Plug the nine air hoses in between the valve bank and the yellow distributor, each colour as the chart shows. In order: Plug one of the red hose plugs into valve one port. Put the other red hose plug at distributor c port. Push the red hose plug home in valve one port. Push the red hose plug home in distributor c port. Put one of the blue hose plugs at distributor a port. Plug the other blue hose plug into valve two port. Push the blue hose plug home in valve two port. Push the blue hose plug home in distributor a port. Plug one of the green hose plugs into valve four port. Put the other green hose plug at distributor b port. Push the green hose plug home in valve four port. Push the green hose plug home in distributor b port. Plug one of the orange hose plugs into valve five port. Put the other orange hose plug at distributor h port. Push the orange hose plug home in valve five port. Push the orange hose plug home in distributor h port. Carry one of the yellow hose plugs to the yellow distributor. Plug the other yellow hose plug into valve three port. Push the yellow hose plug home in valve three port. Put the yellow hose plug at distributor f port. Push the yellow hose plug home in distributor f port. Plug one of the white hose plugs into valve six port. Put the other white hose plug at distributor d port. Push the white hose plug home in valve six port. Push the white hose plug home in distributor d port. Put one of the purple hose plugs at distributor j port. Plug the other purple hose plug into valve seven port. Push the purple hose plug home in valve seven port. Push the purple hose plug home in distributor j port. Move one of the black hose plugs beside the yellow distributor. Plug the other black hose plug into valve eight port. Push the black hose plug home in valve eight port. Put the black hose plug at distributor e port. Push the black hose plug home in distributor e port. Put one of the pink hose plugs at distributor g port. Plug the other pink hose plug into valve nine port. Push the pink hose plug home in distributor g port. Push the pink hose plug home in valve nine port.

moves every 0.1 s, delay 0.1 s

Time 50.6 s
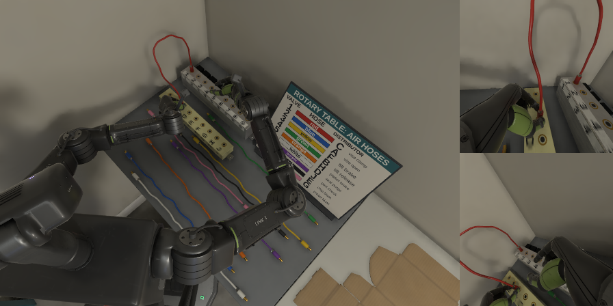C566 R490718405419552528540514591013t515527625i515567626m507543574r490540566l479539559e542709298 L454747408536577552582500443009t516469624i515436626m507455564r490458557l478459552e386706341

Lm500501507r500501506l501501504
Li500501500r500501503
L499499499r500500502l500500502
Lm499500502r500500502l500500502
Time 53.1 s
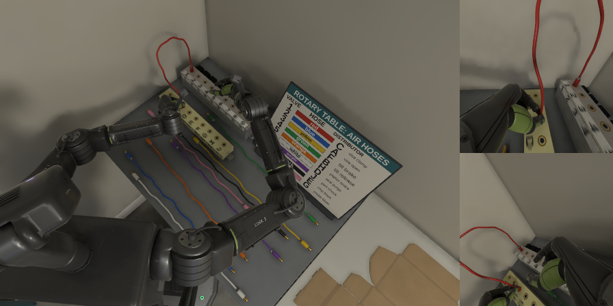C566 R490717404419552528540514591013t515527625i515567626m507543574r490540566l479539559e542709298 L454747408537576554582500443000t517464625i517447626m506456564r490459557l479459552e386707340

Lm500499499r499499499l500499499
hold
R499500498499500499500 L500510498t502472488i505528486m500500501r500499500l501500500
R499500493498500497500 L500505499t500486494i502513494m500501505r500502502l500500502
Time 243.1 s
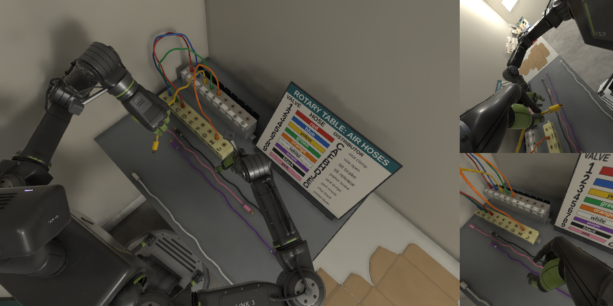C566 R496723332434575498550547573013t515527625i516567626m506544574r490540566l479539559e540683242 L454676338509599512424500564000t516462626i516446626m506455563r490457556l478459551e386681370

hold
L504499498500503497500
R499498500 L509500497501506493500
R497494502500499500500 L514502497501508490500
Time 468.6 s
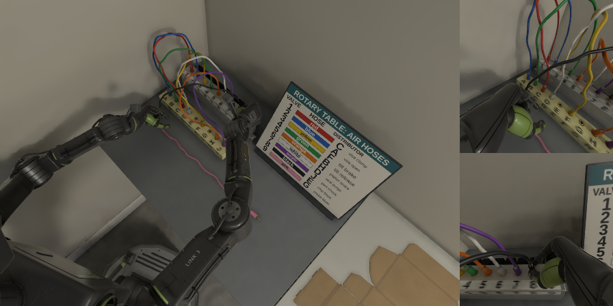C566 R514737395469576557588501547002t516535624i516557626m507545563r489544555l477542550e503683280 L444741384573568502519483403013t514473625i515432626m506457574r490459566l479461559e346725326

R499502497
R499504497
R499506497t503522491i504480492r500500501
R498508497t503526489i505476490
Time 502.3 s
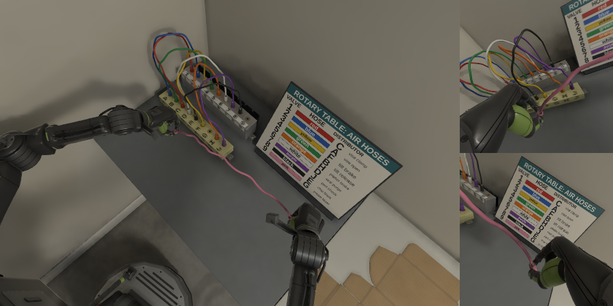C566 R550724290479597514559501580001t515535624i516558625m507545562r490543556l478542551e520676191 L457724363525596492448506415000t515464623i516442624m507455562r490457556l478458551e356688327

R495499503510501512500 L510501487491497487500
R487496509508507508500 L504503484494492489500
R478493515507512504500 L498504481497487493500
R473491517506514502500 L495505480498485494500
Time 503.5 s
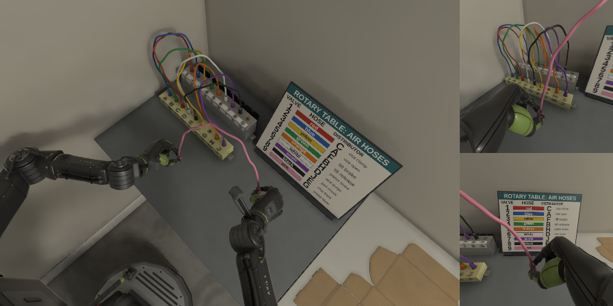C566 R522717311484582555594495535001t515535624i516558625m507545562r490543556l478542551e519678200 L458730340558581510509505401000t519463623i516441624m507455562r490457556l478458551e357705323

R474492518506515502500e493502533 L496505480499484495500
R473493518506516502500e491500535 L497505480499485494500
R474492518506515502500 L497505481499485494500
R478494515504512502500 L498504485499487496500
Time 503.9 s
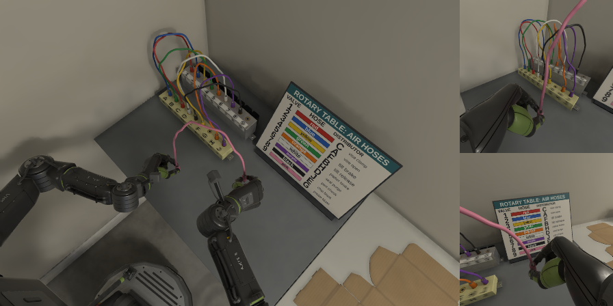C566 R511713320495576565599496512001t515535624i516558625m507545562r490543556l478542551e516678214 L457733332561576523533502406000t518463623i516441624m507455562r490457556l478458551e364712319

R485496510503509502500 L498503489499491497500t500470485
R492497504502505501500 L499501494
L499499497500499500500
hold
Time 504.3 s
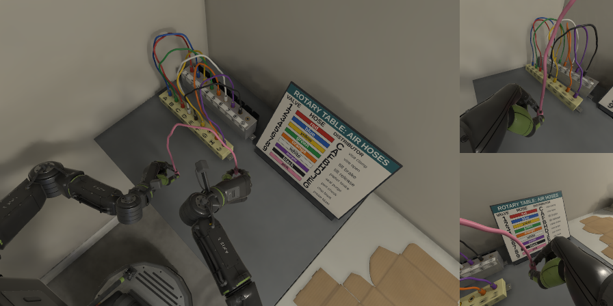C566 R507713323500574567600497503001t515535624i516558625m507545562r490543556l478542551e513679219 L456734330561574527541500409000t517463623i516441624m507455562r490457556l478458551e367714317

hold
hold
hold
R499498500 L499499500
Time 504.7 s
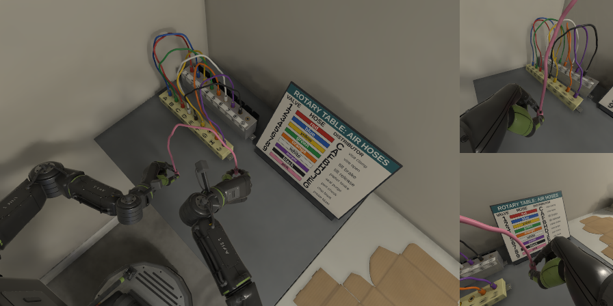C566 R507713323500574567600497503001t515535624i516558625m507545562r490543556l478542551e513679219 L456734330561575527541500409000t517463623i516441624m507455562r490457556l478458551e367714317

R498498501 L499499501
hold
hold
R499499499
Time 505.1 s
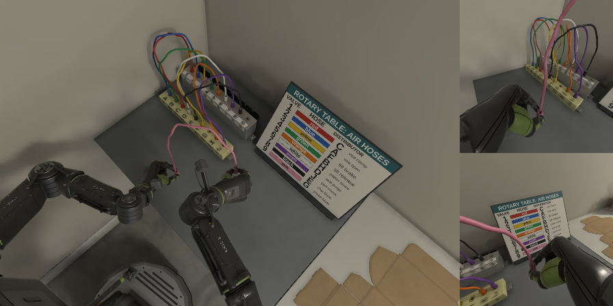C566 R507713323500574567600497503001t515535624i516558625m507545562r490543556l478542551e513679220 L456734330561575527541500409000t517463623i516441624m507455562r490457556l478458551e367714317

hold
B503499502
B511497506
B522494512
B533491519
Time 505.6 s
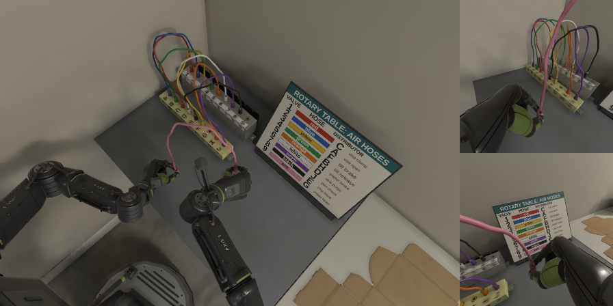C566 R508712328499574568600497505001t515535624i516558625m507545562r490543556l478542551e516679226 L457733334560574529543500410000t517463623i516441624m507455562r490457556l478458551e369714320

Lt500470485i507533482 B541489523
B544488525
B544488525
B540489523
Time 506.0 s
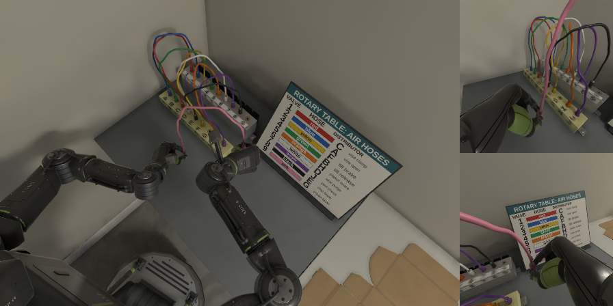C566 R514713348494574567599498512001t515535624i516558625m507545562r490543556l478542551e526679242 L463734350558575532549500413000t513463623i516442624m507455562r490457556l478458551e374714328

L496497496 B533490519
Lt507470485 B523493513
B512497507
R497497497
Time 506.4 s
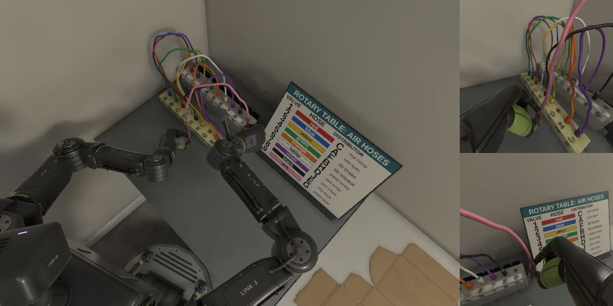C566 R518713363490574566599498517001t515535624i516558625m507545562r490543556l478542551e537679261 L466734363556575535553500415000t510463622i516442624m507455562r490457556l478458551e379714337

hold
Lt510470485
hold
hold
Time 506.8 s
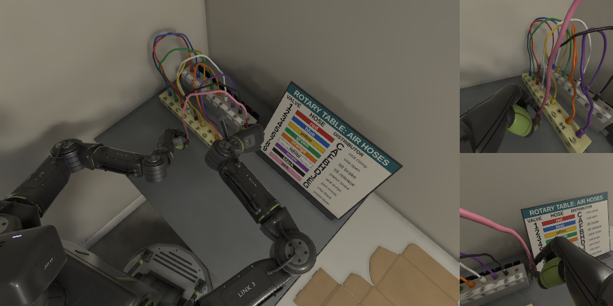C566 R516712362491574567599497517001t515535624i516558625m507545562r490543556l478542551e537679261 L465734362556574536553500415000t510463622i516442624m507455562r490457556l478458551e379714337

hold
Lt510470485i506531482
hold
hold
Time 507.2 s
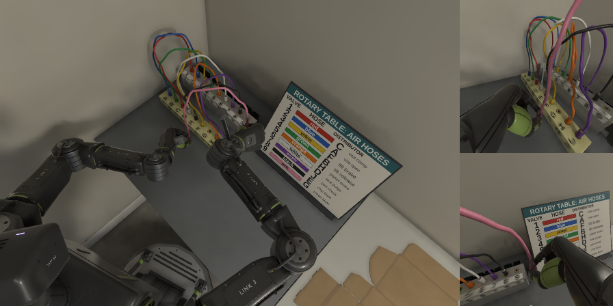C566 R517713362490574567598497517001t515535624i516558625m507545562r490543556l478542551e537679261 L466734362556575535553500415000t512463622i517442624m507455562r490457556l478458551e379714337

Lt510469484i506531482
hold
hold
hold
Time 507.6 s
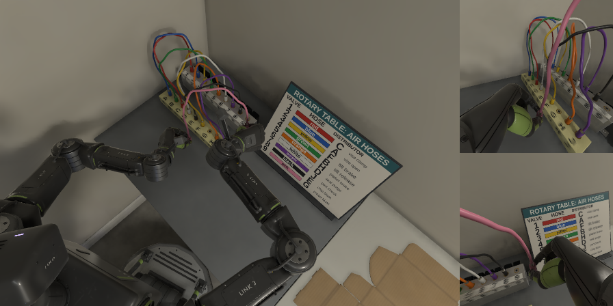C566 R517713362490574567599497517001t515535624i516558625m507545562r490543556l478542551e537679261 L465734362556575535553500415000t514464623i516442624m507455562r490457556l478458551e379714337

Lt508473487i506527486r500499499
Lt506479491i504521490
R499499499 Li504522490
Lt501477490
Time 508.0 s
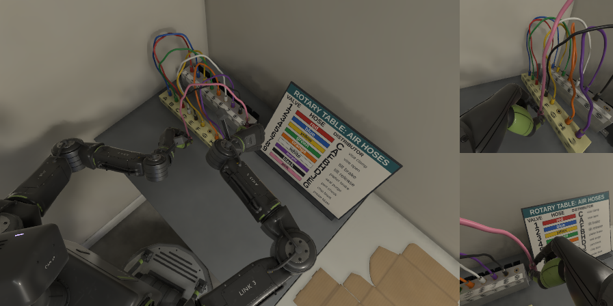C566 R517713362490574567598497517001t515535624i516558625m507545562r490543556l478542551e537679261 L465734362556575535553500415001t520464623i516442624m507455562r490457555l478458551e379714337

Li504523489
Lt500476490i504524488
Lt500476489i503525487
Lt500475489
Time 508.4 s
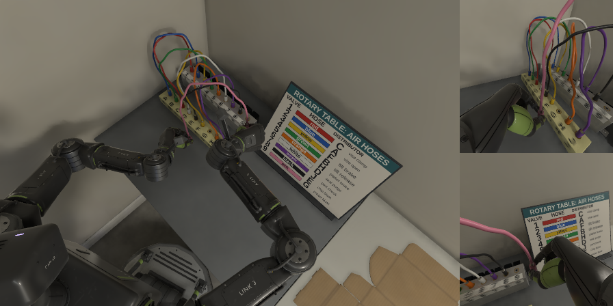C566 R517713362490574567599497517001t515535624i516558625m507545562r490543556l478542551e537679261 L465734362556575535553500415001t519464623i516442624m507455562r490457555l478458551e379714337

Lt500474488i505525487
Li505526487
Li505527486
Lt500473487
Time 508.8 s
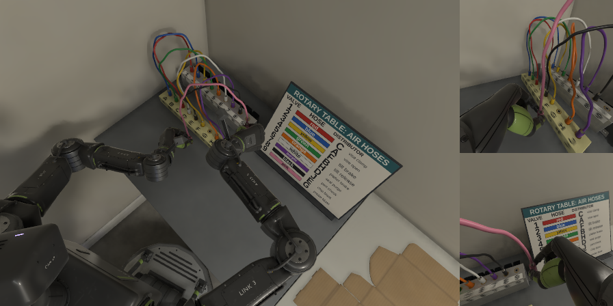C566 R517713362490574567598497517001t515535624i516558625m507545562r490543556l478542551e537679261 L465734362556575535553500415001t519464623i516442624m507455562r490457555l478458551e379714337

hold
Lt500472487i506528485
Lt501471486i506529484
R502498500500497501500 L501500501i506530483
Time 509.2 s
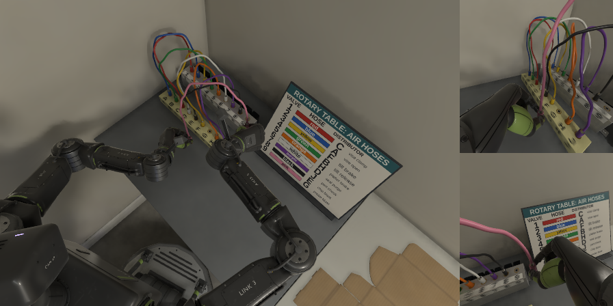C566 R517713362490574567598497517001t515535624i516558625m507545562r490543556l478542551e537679261 L465734362556575535553500415001t518464623i516442624m507455562r490457555l478458551e379714337

R505497501500493502500 L503501504t501470485
R509498501499490502500 L505502506500499500500t501469484i507531482
R512498502498487503500 L506503507
R513497503498486504500 L507504508500499500500
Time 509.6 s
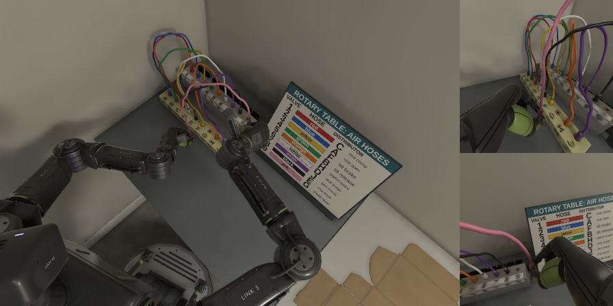C566 R520713363478575563595502531001t515535624i516558625m507545562r490543556l478542551e540679256 L468735365556575536554500416000t518464623i516442624m507455562r490457555l478458551e381714337

R513496503499485504500t501520493i504479491 L507505509500498500500
R512496503499485503500t501517494i504481492 L506505509
R512496504499485503500t501520493i504479491 L506505509501499499500
R511496504499485504500t502517494i502482492e501496497 L506505509t500469484e502501499
